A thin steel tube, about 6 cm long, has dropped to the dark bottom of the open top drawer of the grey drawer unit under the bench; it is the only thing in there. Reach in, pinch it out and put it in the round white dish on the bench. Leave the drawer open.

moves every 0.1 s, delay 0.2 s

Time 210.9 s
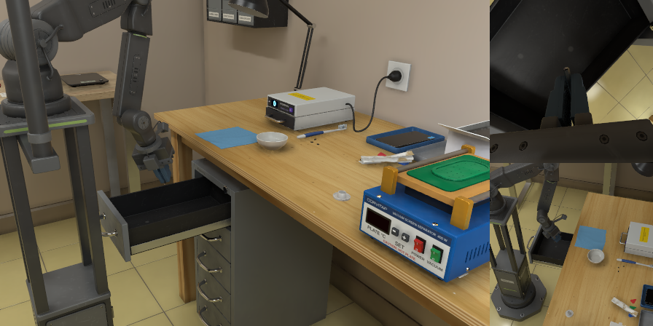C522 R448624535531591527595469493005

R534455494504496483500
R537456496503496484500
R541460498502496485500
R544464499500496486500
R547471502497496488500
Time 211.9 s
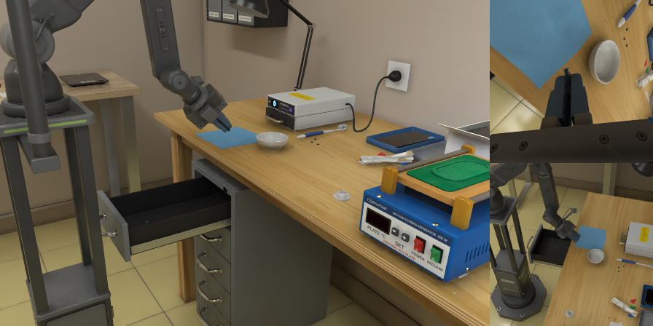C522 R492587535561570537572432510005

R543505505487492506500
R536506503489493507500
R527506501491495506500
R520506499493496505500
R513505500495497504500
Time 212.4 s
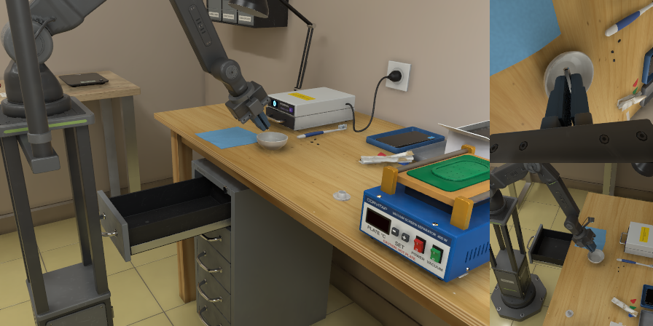C522 R515589537549582528575443535005

R509503499497499503500
hold
R502500500
hold
hold
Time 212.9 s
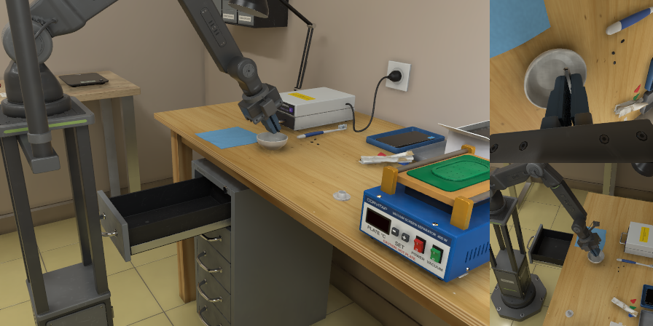C522 R520590537544587524576450541005

R500505500
R501509499
R501512499
R501513499
R501512500500499500500
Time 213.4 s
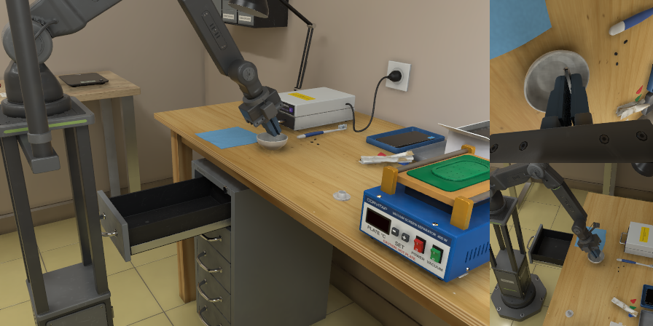C522 R521593537544587524576450541005

R500510500
R500507500
R500505500
hold
hold
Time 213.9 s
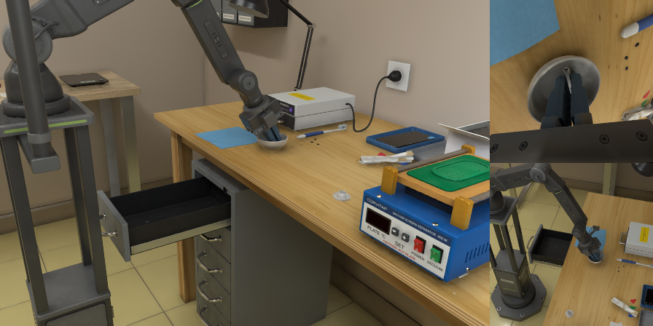C522 R521598537544587524576450541005

hold
R500500500500500500510
R500500500500500500508
hold
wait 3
R499496499
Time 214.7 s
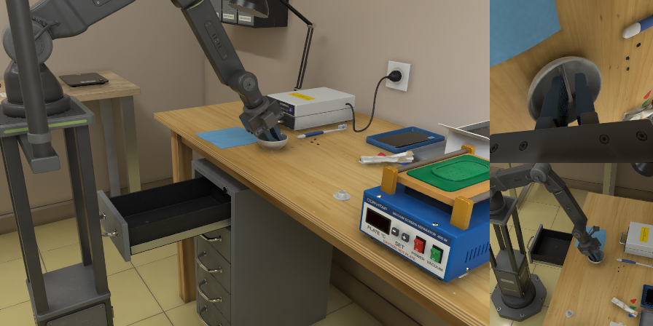C522 R521599537544587524576450541013

R498489499
R497481498501500497537
R496473497503500494500
R495467497505501491500
R495463497507501488500
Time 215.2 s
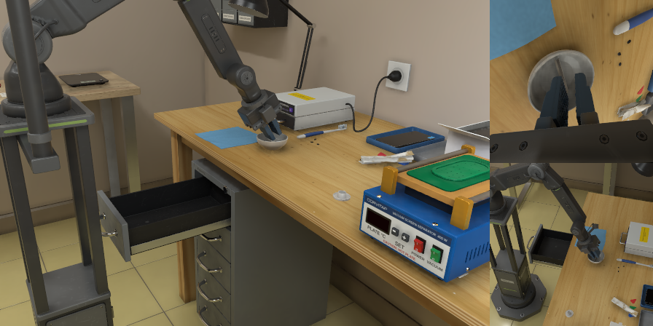C522 R520593536546585525575447541013

R494465497507500487500
R494469497507500488500
R495474498505500491500
R497481498503500494500
R498488499
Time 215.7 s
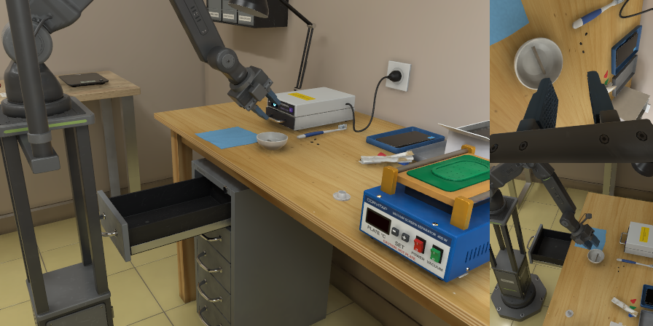C522 R517575535563570534562429532043

hold
hold
hold
hold
hold
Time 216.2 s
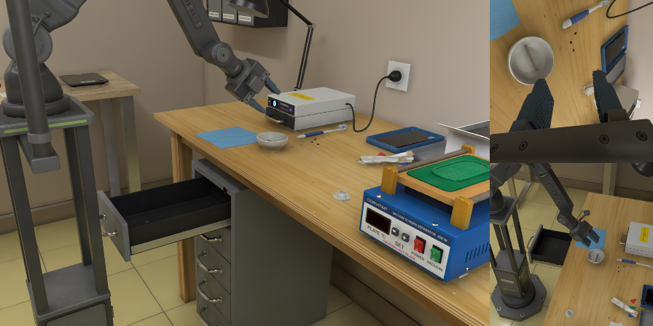C522 R516570534565567535559426531050

hold
hold
hold
hold
hold
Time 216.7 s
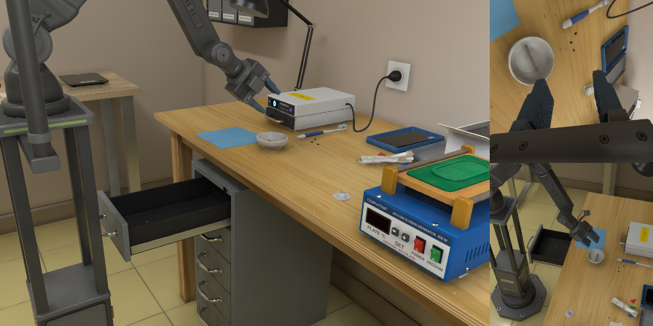C522 R516571534565567535559426531050

done
